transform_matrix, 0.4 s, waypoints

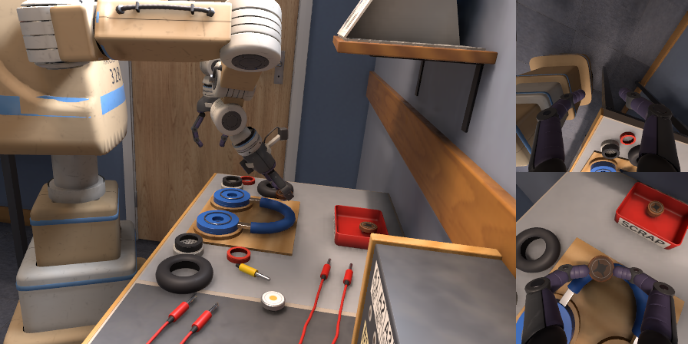R 467 -180 54, 61 5 -79, 7 -100 0, 32, tips 0 -26 130, 0 23 131. L 372 232 60, 0 0 -100, 100 0 0, 51, tips 0 34 146, 0 -34 147. Base. Camera 133 -993 419, 29 89 -34, 96 -29 6
right matrix: 0.787 0.072 0.613 0.467 0.054 -0.997 0.048 -0.180 0.615 -0.004 -0.789 0.054; gripper: 0.032; thumb: 0.000 -0.026 0.130; index: 0.000 0.023 0.131
left matrix: 0.000 1.000 0.000 0.372 1.000 0.000 -0.002 0.232 -0.002 0.000 -1.000 0.060; gripper: 0.051; thumb: 0.000 0.034 0.146; index: 0.000 -0.034 0.147
base: 0.000 0.000 0.000

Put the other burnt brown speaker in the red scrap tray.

right matrix: 0.770 -0.212 0.601 0.544 -0.169 -0.977 -0.129 -0.241 0.615 -0.002 -0.789 0.054; gripper: 0.017; thumb: 0.000 -0.022 0.129; index: 0.000 0.017 0.129
left matrix: 0.000 1.000 -0.001 0.372 1.000 0.000 -0.002 0.232 -0.002 -0.001 -1.000 0.059; gripper: 0.052
